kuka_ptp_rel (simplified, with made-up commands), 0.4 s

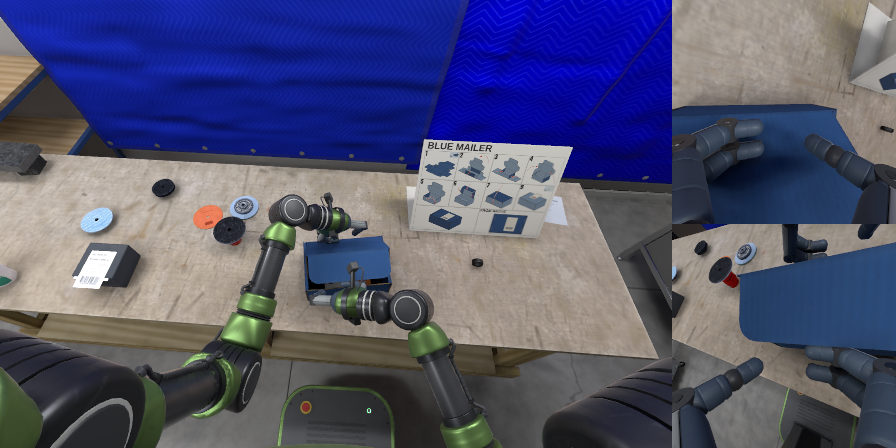R joints -23 -24 124 58 -65 76, 376 28 1061, 49 43 -76, 34 -90 -29, 40, tips 0 -29 130, 12 28 130, -12 28 130. L joints -12 7 95 54 -74 102, 553 -3 1025, 22 -31 -93, 7 -94 33, 39, tips 0 29 129, 12 -28 131, -12 -27 129. Torso joints 800. Base. Head 3 57. Camera 101 3 1792, 54 3 -84, 5 -100 0

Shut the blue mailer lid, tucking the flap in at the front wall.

R: PTP_REL {A1 -2.04, A2 -3.62, A3 -7.88, A4 12.16, A5 13.33, A6 -29.73}
R: GRIP(40.1)
R: SET_index({index_x 0.0, index_y -1.3, index_z 0.3})
L: PTP_REL {A1 0.02, A2 0.06, A3 -0.09, A4 0.02, A5 -0.01, A6 -0.02}
L: GRIP(40.2)
L: SET_middle({middle_x 0.0, middle_y -0.2, middle_z 1.1})
